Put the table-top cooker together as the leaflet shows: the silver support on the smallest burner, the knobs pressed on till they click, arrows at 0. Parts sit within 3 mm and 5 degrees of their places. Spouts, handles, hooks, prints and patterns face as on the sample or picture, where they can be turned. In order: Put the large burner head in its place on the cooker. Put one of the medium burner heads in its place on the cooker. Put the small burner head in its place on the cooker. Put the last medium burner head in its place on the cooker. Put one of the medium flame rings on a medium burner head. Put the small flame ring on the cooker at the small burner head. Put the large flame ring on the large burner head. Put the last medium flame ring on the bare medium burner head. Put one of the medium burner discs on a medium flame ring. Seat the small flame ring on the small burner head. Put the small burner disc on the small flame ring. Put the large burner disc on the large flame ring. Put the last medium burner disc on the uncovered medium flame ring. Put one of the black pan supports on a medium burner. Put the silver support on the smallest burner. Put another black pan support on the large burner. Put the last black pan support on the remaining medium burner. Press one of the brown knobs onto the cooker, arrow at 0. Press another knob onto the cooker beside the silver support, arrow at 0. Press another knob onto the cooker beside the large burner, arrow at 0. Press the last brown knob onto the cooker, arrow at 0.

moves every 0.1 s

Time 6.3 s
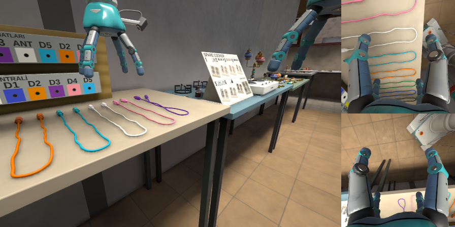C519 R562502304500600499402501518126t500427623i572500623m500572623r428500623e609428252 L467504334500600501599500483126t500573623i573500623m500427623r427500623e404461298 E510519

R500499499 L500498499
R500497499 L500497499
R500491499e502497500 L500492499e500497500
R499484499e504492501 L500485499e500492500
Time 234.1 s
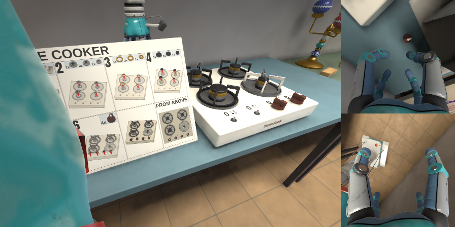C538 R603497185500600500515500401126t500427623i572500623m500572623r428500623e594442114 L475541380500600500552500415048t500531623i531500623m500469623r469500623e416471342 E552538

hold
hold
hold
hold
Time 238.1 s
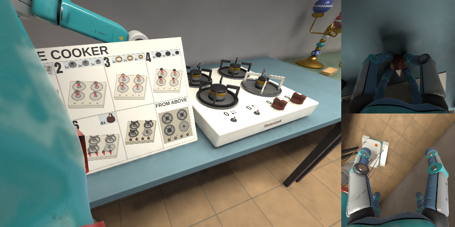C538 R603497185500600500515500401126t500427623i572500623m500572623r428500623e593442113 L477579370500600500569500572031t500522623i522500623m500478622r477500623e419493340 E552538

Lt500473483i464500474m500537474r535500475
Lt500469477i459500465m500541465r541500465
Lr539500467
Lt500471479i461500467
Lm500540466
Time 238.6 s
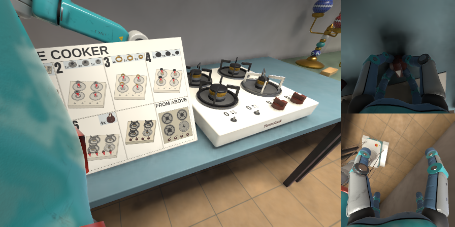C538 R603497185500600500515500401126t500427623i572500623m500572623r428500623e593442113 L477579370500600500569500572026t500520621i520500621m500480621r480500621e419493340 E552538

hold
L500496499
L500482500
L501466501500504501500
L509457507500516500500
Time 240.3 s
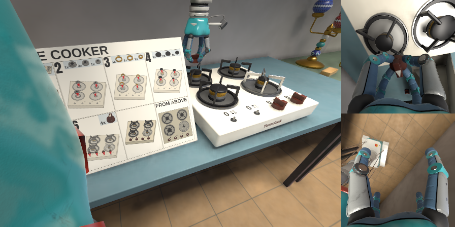C538 R603497185500600500515500401126t500427623i572500623m500572623r428500623e593442113 L526540380500600500577500436026t500520621i520500621m500480621r480500621e461485348 E552538

L538499462500533499500
L537499460500533499500
L535499459500533500500
L535498459500533500500
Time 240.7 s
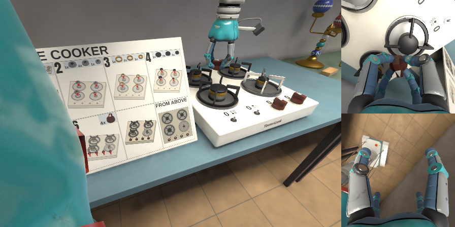C538 R603497185500600500515500401126t500427623i572500623m500572623r428500623e593442113 L543541363500600500536500407026t500520621i519500621m500480621r480500621e472486345 E552538

L535499458500533500500
L534500458500533500500
L534503459499533500500
L532511462499533499500
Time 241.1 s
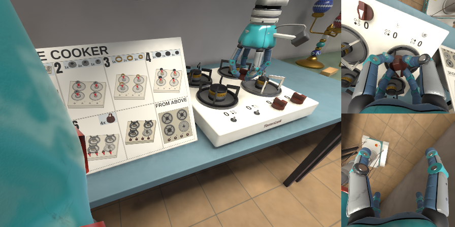C538 R603498185500600500515500401126t500427623i572500623m500572623r428500623e593442113 L558541344500600500485500401026t500520621i519500621m500480621r480500621e486486340 E552538

L529520465500532499500
L520528476500529500500
L510531487500524500500i461499466r539499468
L502520495500514499500
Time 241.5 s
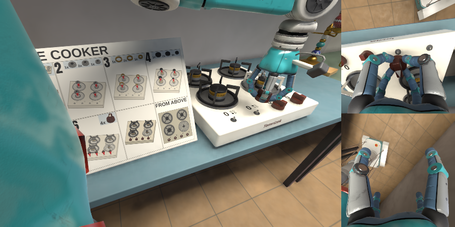C538 R603498185500600500515500401126t500427623i572500623m500572623r428500623e593442113 L568553334500600500445500417026t500520621i519500621m500480621r480500621e496491332 E552538

L499506499
hold
L500498500500500500500
hold
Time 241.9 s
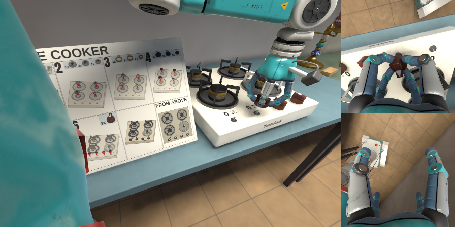C538 R603498185500600500515500401126t500427623i572500623m500572623r428500623e593442113 L568555333500600500441500419026t500520621i519500621m500480621r480500621e496492332 E552538

hold
L498503499500499500500
L498508499500498500500
L499510499
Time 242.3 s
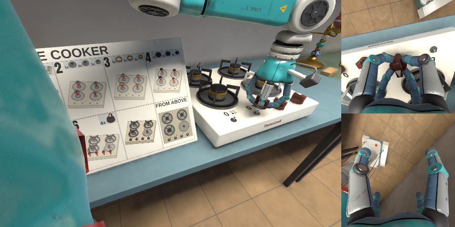C538 R603498185500600500515500401126t500427623i572500623m500572623r428500623e593442113 L567557333500600500442500418026t500520621i519500621m500480621r480500621e496493332 E552538

L500508499
L499506500
L499506500
L499506500
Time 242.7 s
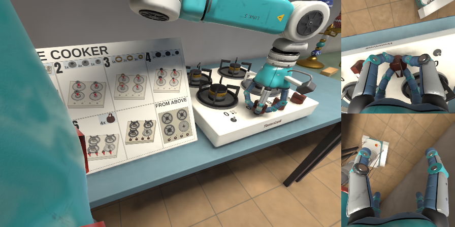C538 R603498185500600500515500401126t500427623i572500623m500572623r428500623e593442113 L568561333500600500443500418026t500520621i519500621m500480621r480500621e496494331 E552538

L499505500
hold
hold
hold
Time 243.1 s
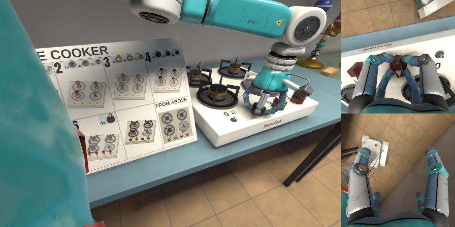C538 R603498185500600500515500401126t500427623i572500623m500572623r428500623e593442113 L567563333500600500443500418026t500520621i519500621m500480621r480500621e496495330 E552538

L499502499i461499466m500540467r539499468e500505498
L499505499500501500500i461499466r539499468e500506497
L499509499i461499466r539499468e501506496
L499513499i461499466r539499468
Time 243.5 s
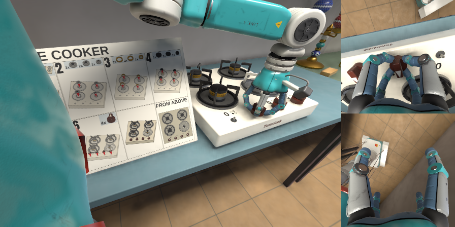C538 R603498185500600500515500401126t500427623i572500623m500572623r428500623e594442113 L568563334500600500442500419026t500520621i519500621m500480621r480500621e497496330 E552538

Li461500467
hold
L499507500
L499502500
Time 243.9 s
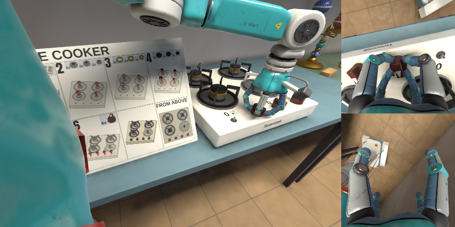C538 R603498185500600500515500401126t500427623i572500623m500572623r428500623e594442114 L568564334500600500442501419026t500520621i519500621m500480621r480500621e497497330 E552538

L499499500
L499496500
hold
L499496500
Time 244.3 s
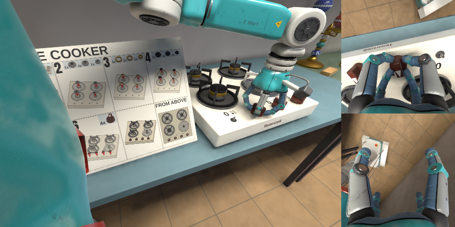C538 R603498185500600500515500401126t500427623i572500623m500572623r428500623e593442113 L567563333500600500442500419026t500520621i519500621m500480621r480500621e496496330 E552538

hold
hold
Lt500484491i477500486m500524486r523500487
Lt500499500i499500500m500501500r501500500
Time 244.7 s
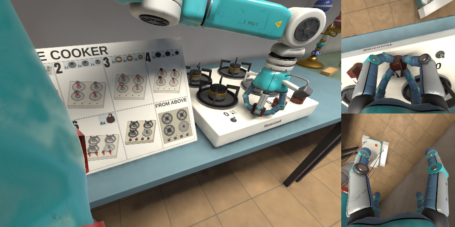C538 R603498185500600500515500401126t500427623i572500623m500572623r428500623e593442113 L567563333500600500442500419026t500520621i520500621m500480621r480500621e496496330 E552538

Lt500501500i501500500m500499500r499500500
Lt500502500i502500500m500498500r498500500
Lt500502499m500498499r498500499
hold
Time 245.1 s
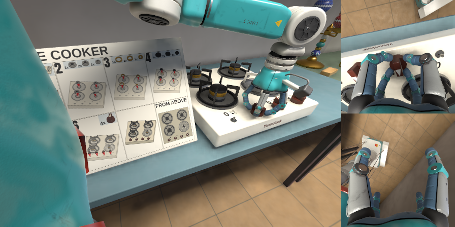C538 R603498185500600500515500401126t500427623i572500623m500572623r428500623e593442113 L567563333500600500442500419032t500523622i523500622m500477622r477500622e496496330 E552538

Li500500499m500499500
hold
L499490499t500504501i506500500m500495501r495500501
L499474499t500506501i507500501m500494501r494500501
